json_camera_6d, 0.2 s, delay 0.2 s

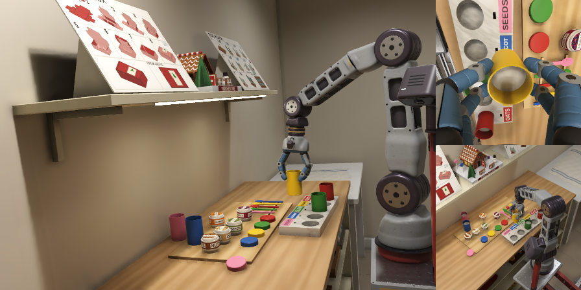R 276 114 1424, -4 99 10, -91 -7 41, 38, tips 18 -26 146, 18 28 147, -18 29 146, -18 -28 146. Base. Camera 467, -9 -99 -11
{"arm": {"position": [0.276, 0.114, 1.424], "rotation": [-0.414, 0.074, -0.907, -0.909, -0.074, 0.409], "gripper": 0.038, "thumb": [0.018, -0.026, 0.146], "index": [0.018, 0.028, 0.147], "middle": [-0.018, 0.029, 0.146], "ring": [-0.018, -0.028, 0.146]}, "base": [0.000, 0.000, 0.000]}

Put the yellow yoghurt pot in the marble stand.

{"arm": {"position": [0.356, 0.095, 1.490], "rotation": [-0.423, 0.076, -0.903, -0.906, -0.066, 0.418], "gripper": 0.023, "thumb": [0.018, -0.019, 0.144], "index": [0.018, 0.018, 0.144], "middle": [-0.018, 0.019, 0.144], "ring": [-0.018, -0.019, 0.144]}, "base": [0.000, 0.000, 0.000]}
